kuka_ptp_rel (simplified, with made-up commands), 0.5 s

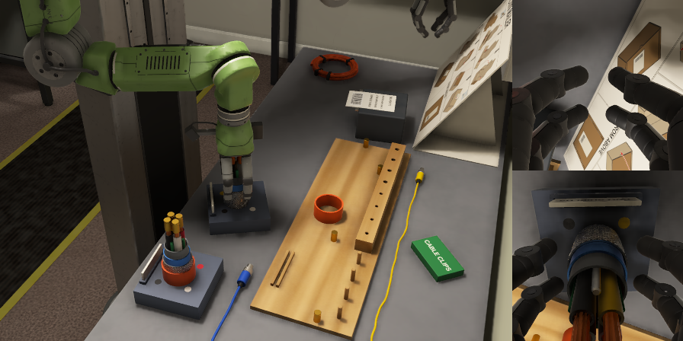R joints -27 -48 33 109 39 -116 -65, 237 -116 883, 0 0 -100, -66 76 0, 63, tips 19 -40 146, 18 39 146, -18 39 147, -18 -39 146. L joints 54 38 -27 103 117 151 -81, 354 574 978, 0 0 -100, 82 58 0, 15, tips 18 16 147, 18 -15 147, -18 -15 147, -18 15 147. Torso joints 845. Base. Camera 794 -866 1626, -45 66 -61, 83 56 0

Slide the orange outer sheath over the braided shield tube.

R: PTP_REL {A1 0.66, A2 -5.79, A3 5.57, A4 6.93, A5 4.07, A6 -6.29, A7 3.03}
R: GRIP(63.2)
L: GRIP(15.2)
